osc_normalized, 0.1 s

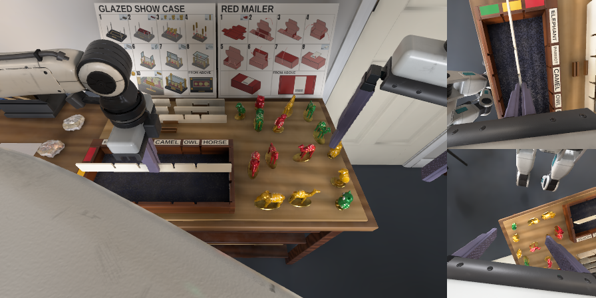R 429 -99 245, 0 0 -100, 0 100 0, 128. L 304 310 92, 1 1 -100, 89 46 1, 3. Base. Head 27 53. Camera 136 34 519, 54 28 -79, 46 -89 0

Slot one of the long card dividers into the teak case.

[0.000, 0.000, 0.000, 0.000, 0.000, 0.000, -1.00, -0.029, -0.017, -0.013, 0.000, 0.000, 0.000, 1.00, 0.000, 0.000, 0.000, 0.000, 0.000]
